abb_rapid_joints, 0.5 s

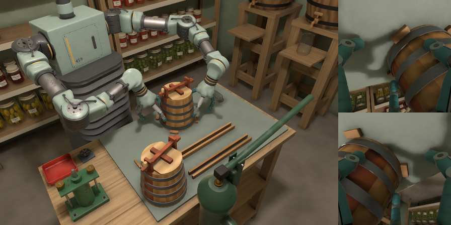R joints 71 9 -89 108 -152 94 79, 425 111 67, 21 31 -93, -97 15 -16, 110, tips 0 -62 147, 55 31 147, -53 34 146. L joints 87 40 -108 66 -90 92 -74, 544 275 68, -22 -28 -93, 43 -89 17, 110, tips 0 62 147, 55 -31 146, -53 -33 147. Torso joints 376. Base. Camera 1116 -499 856, -54 54 -65, 73 68 -4
T_ROB_R: MoveAbsJ [70.5,8.7,-88.9,108.4,-152.1,93.6,79.1], vmax, fine, tool0;
T_ROB_R: g_MoveTo 109.6;
T_ROB_R: Set_thumb [0.0,-62.3,146.6];
T_ROB_R: Set_index [54.6,31.4,146.9];
T_ROB_R: Set_middle [-52.9,34.4,146.3];
T_ROB_L: MoveAbsJ [87.4,39.5,-107.8,65.6,-89.9,92.0,-73.5], vmax, fine, tool0;
T_ROB_L: g_MoveTo 109.5;
T_ROB_L: Set_thumb [0.0,62.2,147.0];
T_ROB_L: Set_index [55.0,-31.4,146.5];
T_ROB_L: Set_middle [-53.2,-33.2,146.8];
Set_torso [375.7];
Set_base [0.0,0.0,0.0];

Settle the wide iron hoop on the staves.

T_ROB_R: MoveAbsJ [70.4,9.3,-87.1,108.3,-150.0,92.6,77.9], vmax, fine, tool0;
T_ROB_R: g_MoveTo 111.5;
T_ROB_R: Set_thumb [0.0,-64.2,146.6];
T_ROB_R: Set_index [55.0,31.5,146.9];
T_ROB_R: Set_middle [-57.0,27.7,147.0];
T_ROB_L: MoveAbsJ [88.0,38.0,-108.8,63.7,-89.7,94.9,-75.4], vmax, fine, tool0;
T_ROB_L: g_MoveTo 111.5;
T_ROB_L: Set_thumb [0.0,63.8,147.2];
T_ROB_L: Set_index [54.8,-31.6,146.1];
T_ROB_L: Set_middle [-56.6,-29.2,146.3];
